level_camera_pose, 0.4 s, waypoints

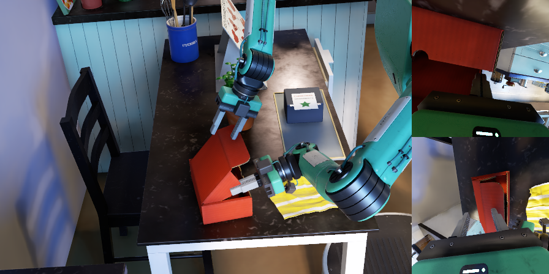R -17 845 1273, -46 89 -9, 87 46 18, 52. L 0 949 1153, -95 25 -19, 21 3 -98, 2. Base. Camera 1043, -4 56 83, 100 8 0
R496711568454589491587546518052 L500737538405525481521503402002 B500500500

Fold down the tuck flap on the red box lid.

R495721568454588492586547518052 L500737538405526481521504402000
